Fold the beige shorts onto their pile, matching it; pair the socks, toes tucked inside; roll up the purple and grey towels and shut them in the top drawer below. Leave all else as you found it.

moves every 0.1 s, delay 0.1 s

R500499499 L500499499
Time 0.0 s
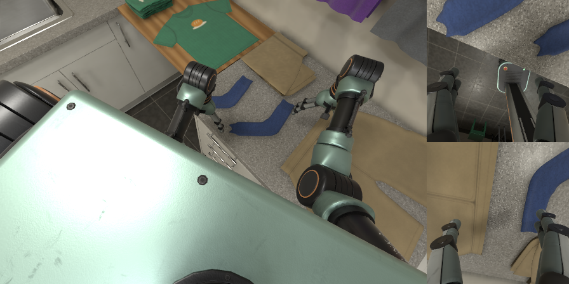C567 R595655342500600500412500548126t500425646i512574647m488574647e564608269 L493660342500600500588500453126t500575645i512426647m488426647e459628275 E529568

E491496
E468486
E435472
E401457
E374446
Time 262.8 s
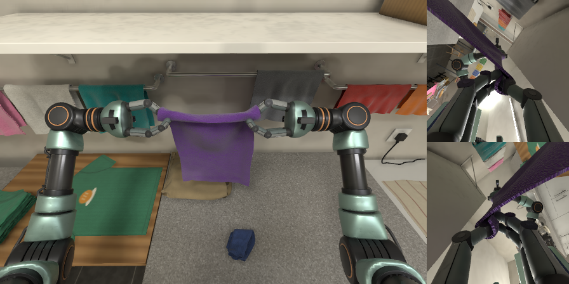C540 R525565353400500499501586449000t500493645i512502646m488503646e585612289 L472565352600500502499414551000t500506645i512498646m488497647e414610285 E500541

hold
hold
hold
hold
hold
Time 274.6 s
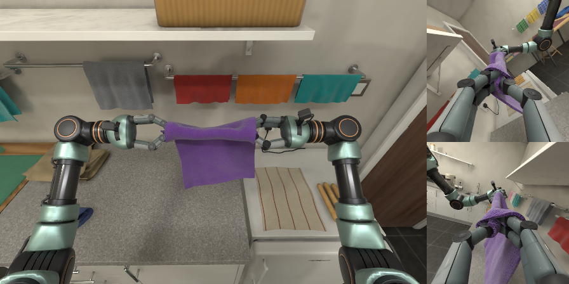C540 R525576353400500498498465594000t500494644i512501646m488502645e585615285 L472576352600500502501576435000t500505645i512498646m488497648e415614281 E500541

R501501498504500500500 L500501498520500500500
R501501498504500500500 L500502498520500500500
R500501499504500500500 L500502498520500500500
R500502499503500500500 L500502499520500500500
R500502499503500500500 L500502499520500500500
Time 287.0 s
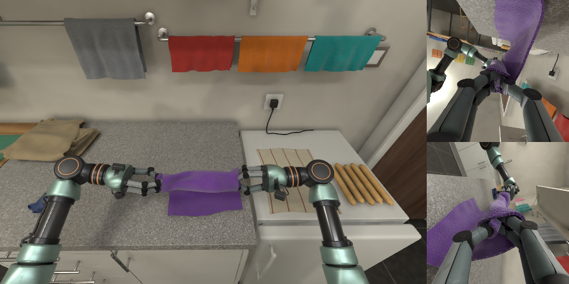C540 R516614343401517498483404520000t500495644i512502646m488501645e576627267 L464615342597526501494517598000t500505645i512498646m488497648e408620264 E500541

R501513513500500495500 L500513512500500508500
R500513513500500495500 L500512512500499508500
R500513513501500495500 L500512513500499508500
R501513513501500495500 L500513513500500508500
R501513513500500494500 L500513513500500508500
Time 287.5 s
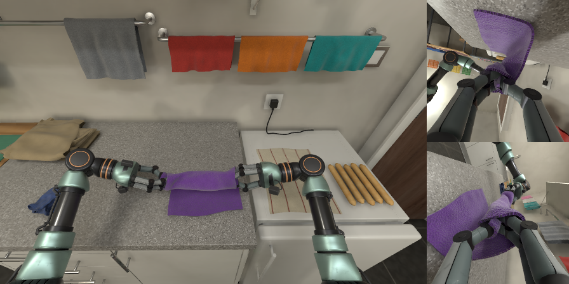C540 R516621350403524498476405520000t500495644i512502646m488501645e573625273 L464621349593537501492517598000t500505645i512497646m488496648e414620271 E500541

R501513513500500494500 L500513513500500508500
R501512513500500495500 L500512513500499508500
R501512513500500495500 L500511513500499508500
R501513513500500495500 L500512513499499508500
R501513513500501495500 L500512513499499508500
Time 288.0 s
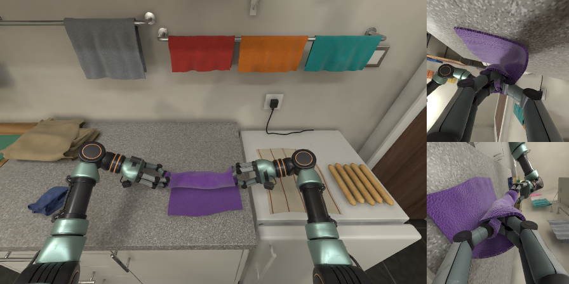C540 R516630358406533498467408520000t500495644i512502647m488501645e570622279 L464630357587550501489517598000t500505645i512497646m488496648e419618278 E500541

R501512513501501495500 L500513513499499507500
R501512513501500494500 L500512514500500508500
R501512514500500494500 L500512513500500508500
R501511512500500495500 L499510512500499507500
R501508508 L499508508499499505500
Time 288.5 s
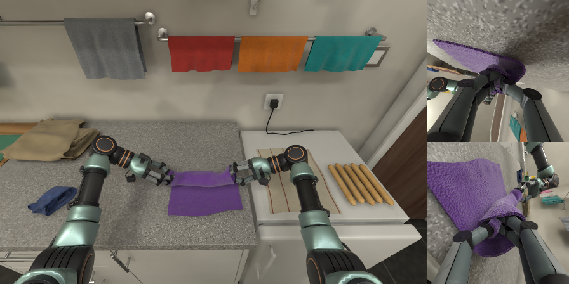C540 R516636364409540498460411520000t500495644i512502647m488501645e568618285 L464636363581559501487517598000t500505645i512497646m488496648e425615284 E500541

R501504504501500498500 L499504504
hold
L499499499501500501500
hold
hold
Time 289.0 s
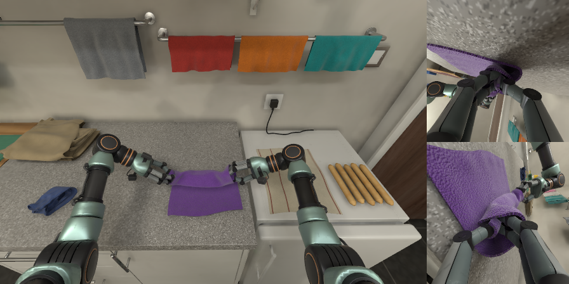C540 R516637366409542498459411519000t500495644i512502647m488501645e567618287 L464637365579562501486516598000t500505645i512497646m488496648e426615286 E500541

E500508
E500526
E500542
E500543
hold
hold
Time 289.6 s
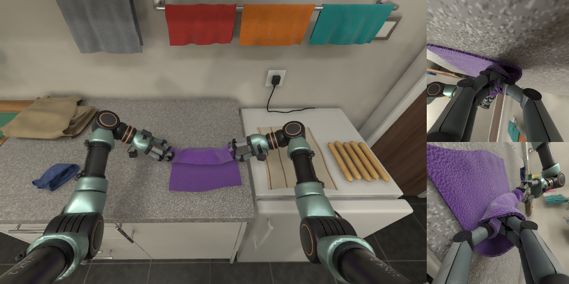C549 R516635368409542498459411519000t500495644i512502647m488501645e567615289 L464635367579562501486516598000t500505645i512497646m488496648e426612288 E500551

hold
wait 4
R502499499t500523485i500479487m500482490 Lt500473483i500520488m500525485
R503500499t500512493i500491493m500493495 L498499499t500486491i500509494m500512492
R504499499t500496500i500506499m500507501 L497499499t500503499i500495499m500496497
R505499499t500489502i500512500m500513502 L496499499t500511501i500489501m500490499
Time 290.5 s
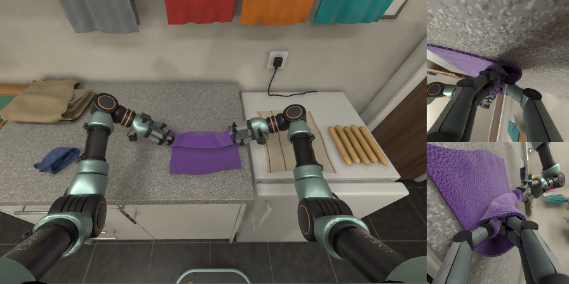C550 R516635368409542498459411519000t500495643i512505646m488502645e568615289 L464635367579562501486516598000t500505644i512495646m488494647e425612289 E500552

R506499499t500487502i500511500m500514502 L495499499t500512502i500489501m500490499
R507499499t500488503i500508500m500514502 L494498498t500511501i500491500m500492499
R508498499t500495501i500503500m500506500 L493498498t500507500i500493500m500496500
R508498499t500500501m500501500 L492498499t500505500i500495500m500499500
R510497499t500502499 L491498499t500501500i500498500
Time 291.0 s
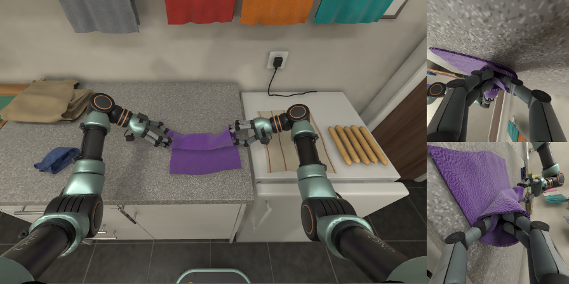C550 R520635368409542499458411519017t500482646i512516646m488517647e570615289 L460635367579562501486516598018t500519645i512483646m488484646e423611288 E500552

R511497499t500507498i500496499m500495499 L490497499t500489497i500508498m500506498
R512496499t500511495i500492497m500491497 L488496499t500479491i500516494m500513495
R513496498t500511496i500492497 L487495499t500472485i500522490m500519491
R513495498t500496502i500502501m500502501 L488495498t500483491i500515494m500513494
R513495499 L488494498t500514507i500490505m500491505
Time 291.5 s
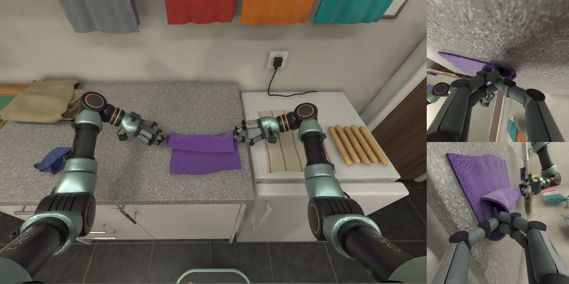C550 R527633368409542499458411519004t500490644i512511645m488511645e574614289 L453633367579562501486516598000t500501638i512496642m488495642e419610289 E500552

R512493499t500492503 L488494499m500490505
R511493499 L489494499
R511494499 L490494499
R509495499499500500500 L491494499
R505496499
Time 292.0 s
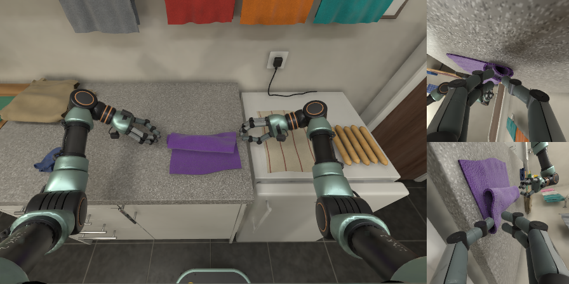C550 R531631368409542498458411520012t500485646i512514646m488514646e578613290 L448631367579562501486516598012t500515645i512486647m488486646e415608289 E500552

hold
hold
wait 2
R500497499 L500497498
R500493499e500493501 L500492498e501493502
R501486499e500485501 L500486499e501485502
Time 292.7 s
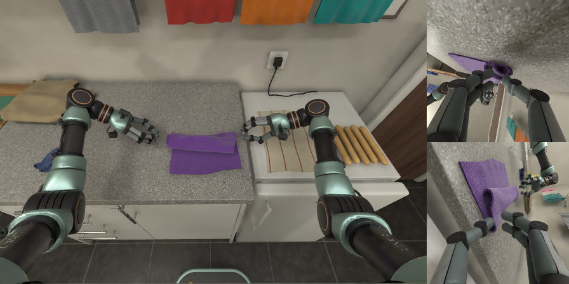C550 R532630368409542498458411520012t500485646i512514646m488514646e578613290 L448630367579562501486516598013t500515645i512485647m488486646e415608289 E500552

R501479498e500479501 L500479499e501479502
R501474498e500477501 L500473499e501476502
R500472498e500477502 L500472498e500476502
R500475499e499477502 L500475499e501477502
R500478499e499478502 L500478499e501478502
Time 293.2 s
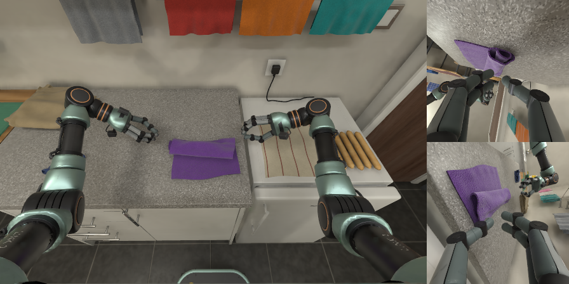C550 R532629368409542498458411520012t500485646i512514646m488514646e579614290 L448629367579562501486516598013t500515645i512485647m488486646e415608289 E500552

R500479499e499479501 L501479499e501479502
R500479499e499478501 L501479499e501479502
R500479499e499478501 L500479498e501478502
R500478499e499478501 L500478498e501478502
R500479499e499478501 L500479498e501478502
